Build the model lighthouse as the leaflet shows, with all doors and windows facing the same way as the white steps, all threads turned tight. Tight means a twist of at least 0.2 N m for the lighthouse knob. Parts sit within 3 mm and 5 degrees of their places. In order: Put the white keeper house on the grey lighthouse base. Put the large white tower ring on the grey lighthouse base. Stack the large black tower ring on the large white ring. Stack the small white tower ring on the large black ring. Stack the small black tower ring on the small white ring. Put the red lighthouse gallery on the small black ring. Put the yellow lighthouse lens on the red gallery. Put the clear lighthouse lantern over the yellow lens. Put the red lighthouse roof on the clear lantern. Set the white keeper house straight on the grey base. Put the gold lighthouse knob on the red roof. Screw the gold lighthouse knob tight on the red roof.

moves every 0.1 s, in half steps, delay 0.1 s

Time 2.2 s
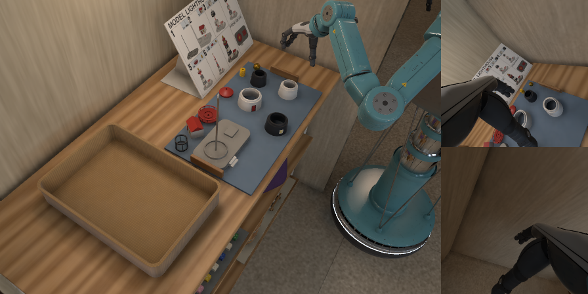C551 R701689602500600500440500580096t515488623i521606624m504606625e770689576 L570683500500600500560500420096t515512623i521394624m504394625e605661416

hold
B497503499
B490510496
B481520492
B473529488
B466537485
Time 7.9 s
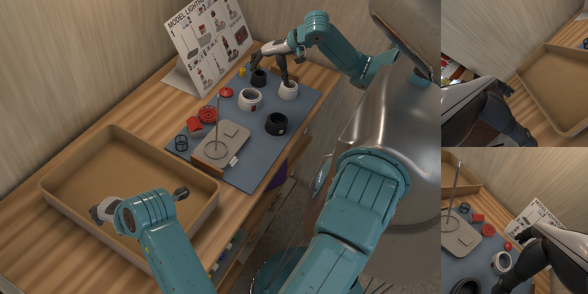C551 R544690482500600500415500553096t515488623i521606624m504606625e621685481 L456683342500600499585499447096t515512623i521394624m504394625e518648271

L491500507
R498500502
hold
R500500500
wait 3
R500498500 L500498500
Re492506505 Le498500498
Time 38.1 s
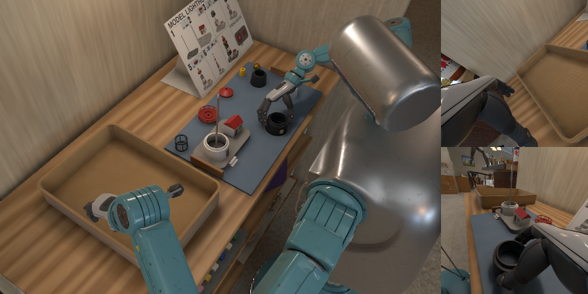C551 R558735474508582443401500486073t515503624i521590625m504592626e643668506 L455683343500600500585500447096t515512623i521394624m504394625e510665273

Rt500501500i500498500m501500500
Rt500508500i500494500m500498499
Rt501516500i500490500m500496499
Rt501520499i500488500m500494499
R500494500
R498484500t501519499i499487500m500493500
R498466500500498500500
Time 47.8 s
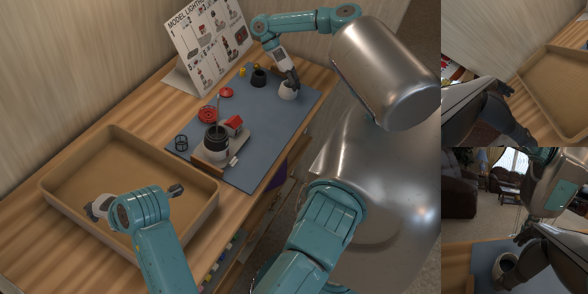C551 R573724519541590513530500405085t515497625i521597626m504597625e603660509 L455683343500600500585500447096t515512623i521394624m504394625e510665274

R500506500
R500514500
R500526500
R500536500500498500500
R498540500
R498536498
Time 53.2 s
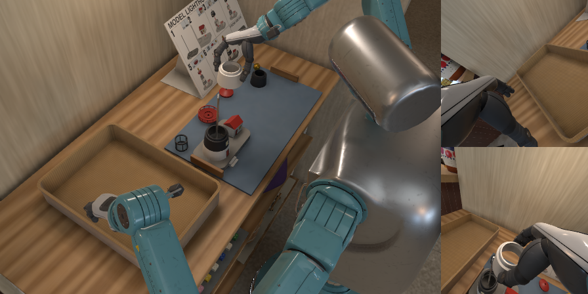C551 R512663449477591466418500557061t515507624i521583625m504583625e603613495 L455683343500600500585500447096t515512623i521394624m504394625e510665273

R477558474500524500500
R489576487500512500500
R497588494e460526500
R502592498e462534506
R502592500e461542508
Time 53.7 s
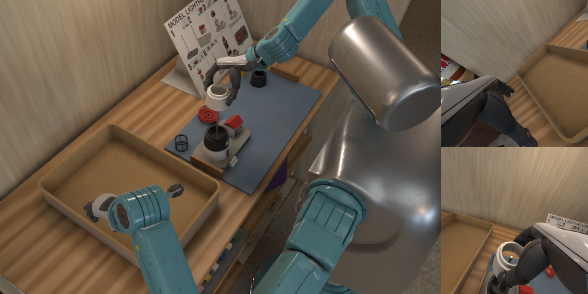C551 R506681442470591471430500572061t515507624i521583625m504583625e585614488 L455683343500600500585500447096t515512623i521394624m504394625e510665273

R500592500e459550508
R500584500e462548506
R500572500e471542507
R502550500e481538510
R502532502t502517499i499489499m501495500e489532509
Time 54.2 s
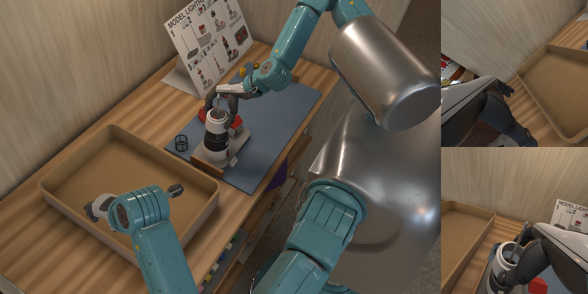C551 R506701442470591470430500571061t515507624i521583625m504583625e577624489 L455683343500600500585500447096t515512623i521394624m504394625e510665273

R500514502e497516506
R500504500e498508502
Re500500500
hold
hold
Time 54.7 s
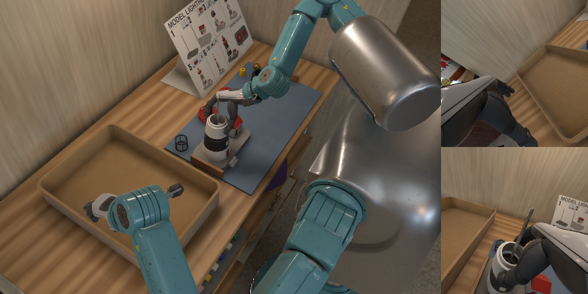C551 R506705442470591471430500571061t516507624i521583625m504584625e576628490 L455683343500600500585500447096t515512623i521394624m504394625e510665273

R498504500
R498510502502502500500
R498516502504502498500
R500518500
R500514500
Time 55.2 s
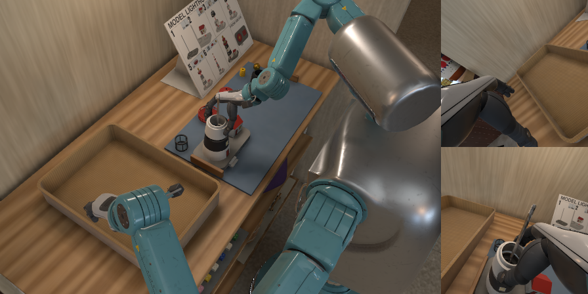C551 R506708443471591472431500572061t516507624i521583625m504584625e574630490 L455683343500600500585500447096t515512623i521394624m504394625e510665273

R500510500e496516504
Re499518506
R500502500
hold
hold
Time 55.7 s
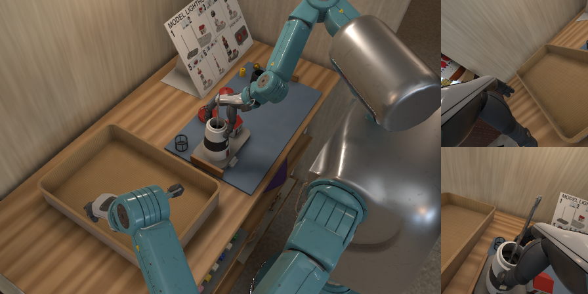C551 R506710443471592472431500572061t516507624i521583625m504584625e574632491 L455683343500600500585500447096t515512623i521394624m504394625e510665273

Rt500513499i499492499m500496499
Rt500504500i500497500m500499500
Rt500499500i500501500m500501500
Rt500499500i500501500m500501500
Rt500498500i500502500m500502500
Rt500498500i500502500m500503500
Rt500495500i500507500m500507500
Rt500492500i500511500m500510500
Rt499494500
hold
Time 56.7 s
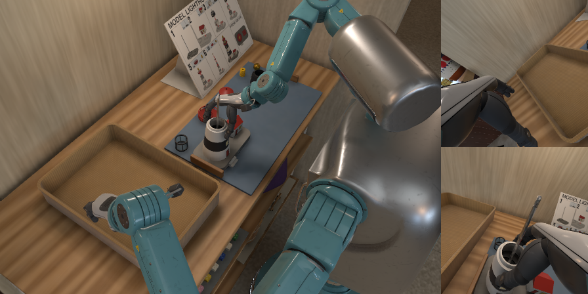C551 R506710443471592472431500572076t516501624i521591625m504592626e574632491 L455683343500600500585500447096t515512623i521394624m504394625e510665273

hold
R500500500500494500500
R500500500500486500500
R498500502500476500500
R498500502500464500500e526496515
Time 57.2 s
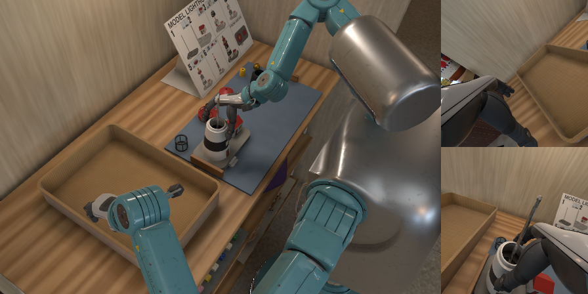C551 R506710442473592470426500567084t515497624i521596625m504596625e576633493 L455683343500600500585500447096t515512623i521394624m504394625e510665273

R498500502500454500500
R498500502500448500500
R498502502500446500500e528500517
R496500502500446500500e522502514
R496500500498444500500e506488497
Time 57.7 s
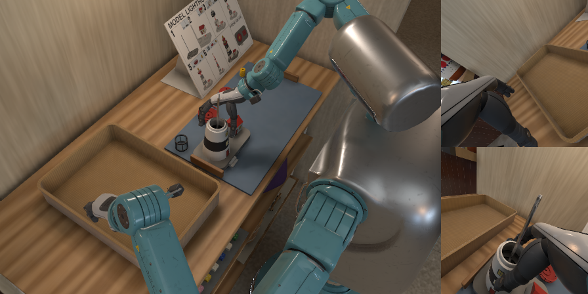C551 R506710443488592462404500530084t515497624i521596625m504596625e583632497 L455683343500600500585500447096t515512623i521394624m504394625e510665273

R498500498498446500500e487460473
R494498501500460502500e488480483
R494494501502472502500e503522512
R500500500500476500500
R500500500500476500500
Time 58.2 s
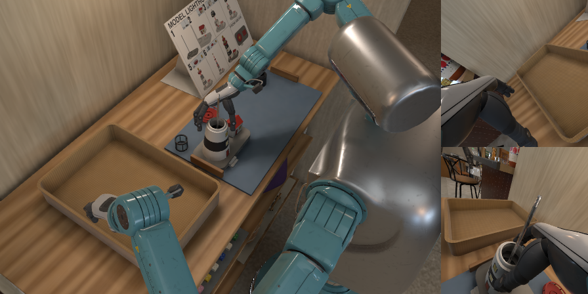C551 R505710442502592460400500493084t515497624i521596625m504596625e583633497 L455683343500600500585500447096t515512623i521394624m504394625e509665274

R500502498500474500500
R498500498500462500500
R498500498500452500500
R500500500498450500500
R500500498498456500500
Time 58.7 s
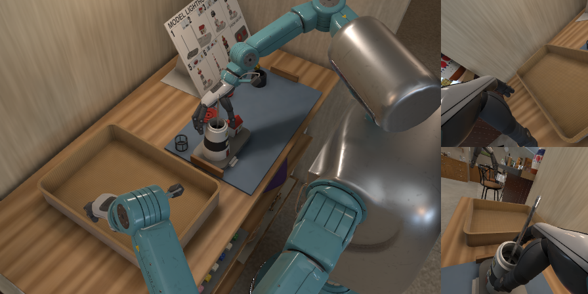C551 R505710442515592463408500462084t515497624i521596625m504596625e582651501 L455683343500600500585500447096t515512623i521394624m504394625e510665274

R500500498500470500500
R498500498500482502500
hold
R500500500500498500500
hold
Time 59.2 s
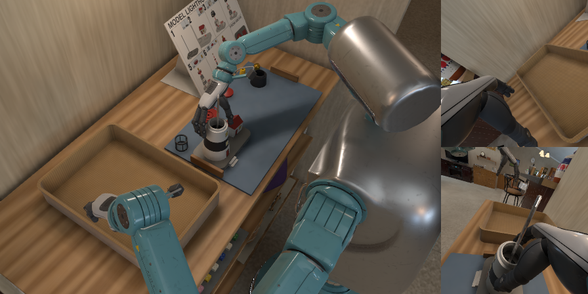C551 R506710442522591466417499444084t515497624i521596625m504596625e579655500 L455683343500600500585500447096t515512623i521394624m504394625e509665274

hold
hold
R496496504
R493488509e496490496
R488476517e498484496
R485468528
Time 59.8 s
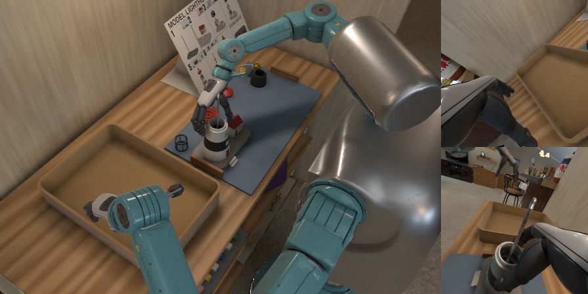C551 R504707444522591466417499444084t515497624i521596625m504596625e579653500 L455682343500600500585500447096t515512623i521394624m504394625e510665273

R488466539500506500500
R493470549500516500500t500503500i500497500m500497500
R508482559500528500500m500499500
R525496566500538498500t500508501i500494501m500497500
R538508573500548498500t500501500i500498500m500499500e582480534
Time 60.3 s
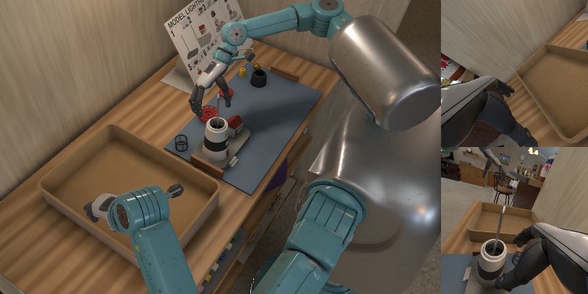C551 R505701457516591462408500460077t515501625i521593625m504594625e587650504 L455683343500600500585500447096t515512623i521394624m504394625e510665273

R542512576498552500500i500501500e592476531
R546514576498554500500i500502500
R546516576498554498500i500501500
R544516576498554500500
R546516574498556500500
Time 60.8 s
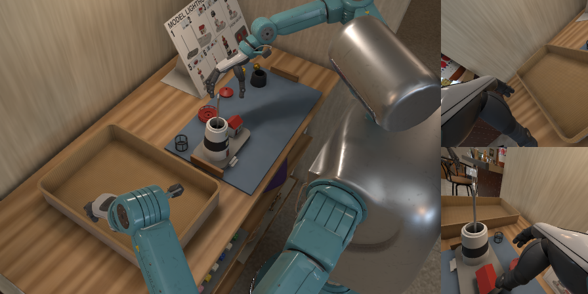C551 R515705477496591458400499508077t515501625i521593625m504593625e610646510 L455683343500600500585500447096t515512623i521394624m504394625e510665273

R546516574498556500500e577506504
R546516572498554500500e575524502
R544516574498554500500e568530499
R544516576498556500500
R546516574500556500500
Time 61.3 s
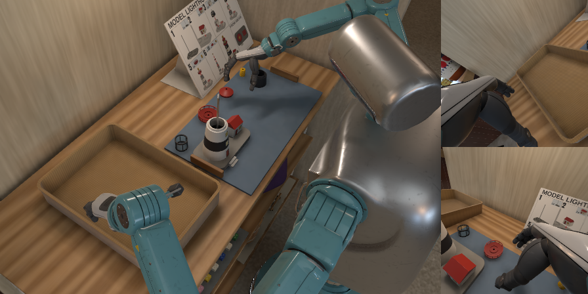C551 R526709497475590463416500555077t515501625i521593625m504593625e629650510 L455682343500600500585500447096t515512623i521394624m504394625e510664273

R546516574500556500500
R544516574498556500500
R544516572498554500500
R544516572500554500500
R541518570500556502500
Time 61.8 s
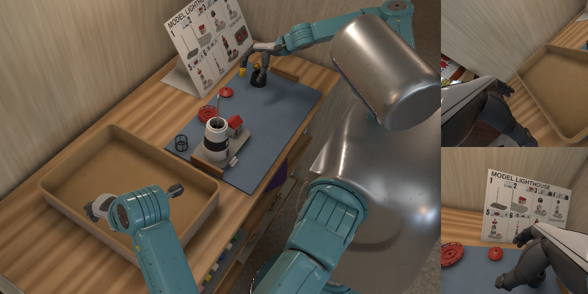C551 R537713516460589478453500588077t515501625i521593625m504593625e640655508 L455683343500600500585500447096t515512623i521394624m504394625e510664273

R539522566500556502500
R536528561500552502500
R529534549500548500500
R522536536500540500500
R512530521500528500500
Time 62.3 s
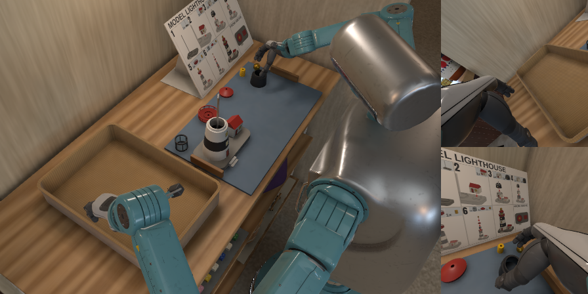C551 R546721532453588498495500600077t515501625i521593625m504593625e639657508 L455683343500600500585500447096t515512623i521394624m504394625e510664273

R507520511500518500500e484496506
R503510506
R500502502
hold
hold
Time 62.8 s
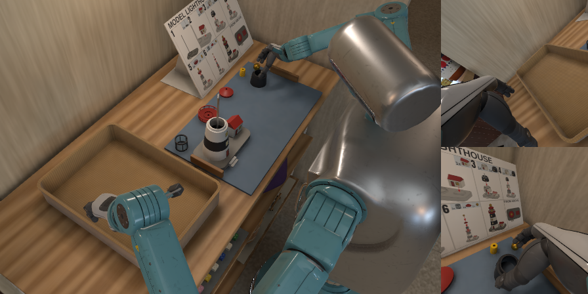C551 R546723533453588501503500600077t515501625i521593625m504593625e637657509 L455683343500600500585500447096t515512623i521394624m504394625e510665274

hold
hold
R500508500
R500516500
R500528500
R500536500
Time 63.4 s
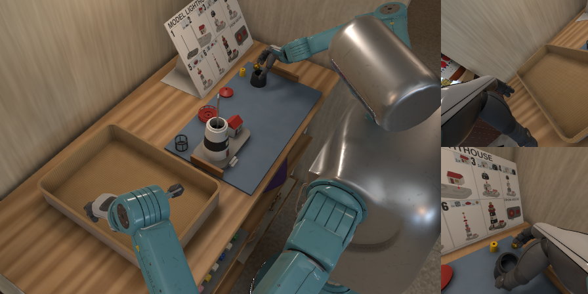C551 R547726533453588501503500600077t515501625i521593625m504593625e636657509 L455683343500600500585500447096t515512623i521394624m504394625e510665273

R500540500
R500536500
R500526500500502502500
R500516500t500502500i500498500m500497500
R500508500t500504500i500495500m500495500
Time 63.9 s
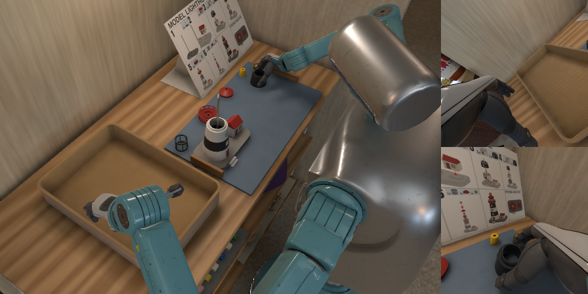C551 R547735533453588502504500600077t515501625i521592625m504593625e633660510 L455683343500600500585500447096t515512623i521394624m504394625e510665273

Rt500504500
Rt500504500i500495500m500495500
Rt500504500i500495500m500495500
Rt500504500i500495500m500495500
Rt500504500i500495500m500495500
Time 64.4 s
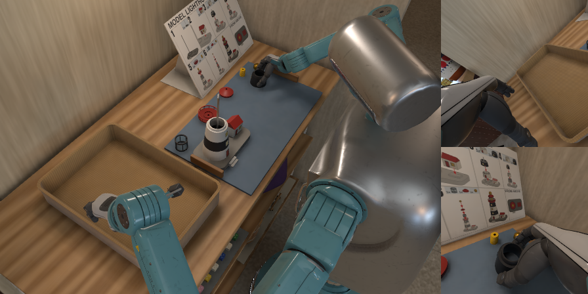C551 R547735533453588502504500600063t515507624i521584625m504585625e633660510 L455683343500600500585500447096t515512623i521394624m504394625e510665273

Rt500504500i500495500m500495500
Rt500504500i500495500m500495500
Rt500504500i500495500m500495500
Rt500503500i500499500m500499500
Rt500509499i500496499m500498499
Rt501516499i500492499m500496499
Rt501516499i500490499
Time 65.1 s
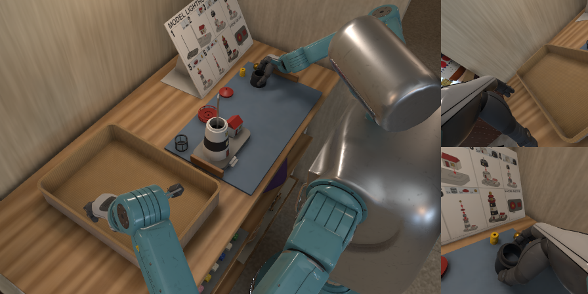C551 R547735533453588502504500600054t515511624i521580625m504580625e633660510 L455683343500600500585500447096t515512623i521394624m504394625e510665273

Rt501517498i500489499m500493499
R500494500i500488499
R500484500500498500500
R500466498500492500500
R498452496500484500500
R493440487500472500500
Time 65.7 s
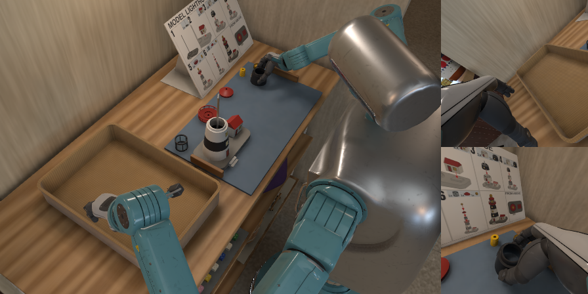C551 R547730533453588500500500600053t515511624i522579626m504579625e637659509 L455683343500600500585500447096t515512623i521394624m504394625e510665273

R487434473500460500500
R480436458500448500500
R472440447500442500500
R468442439500440500500
R467444435500442500500
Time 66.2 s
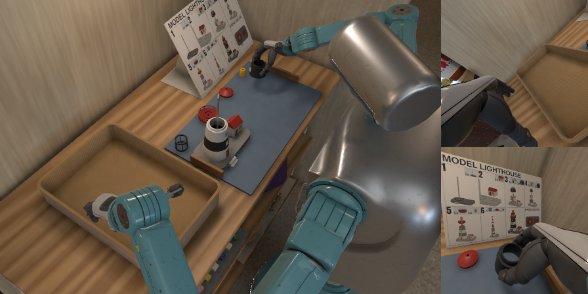C551 R542714522457588481460500592053t515511624i522579626m504579625e644656507 L455683343500600500585500447096t515512623i521394624m504394625e510665273

R467446435500442500500
R465446435500440500500
R465446435500440500500e471472511
R465444433500440500500e461472508
R465444433500440500500e455474511
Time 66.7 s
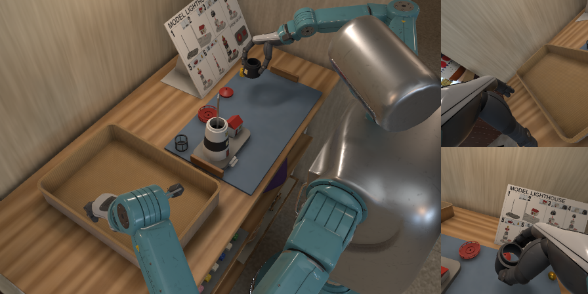C551 R534701506471588464422500563053t515511624i522579626m504579625e641653508 L455683343500600500585500447096t515512623i521394624m504394625e510665273

R465448431498440500500e445476510
R465446431500440500500
R465446429500440500500
R465446429500442500500
R465446429498442500500
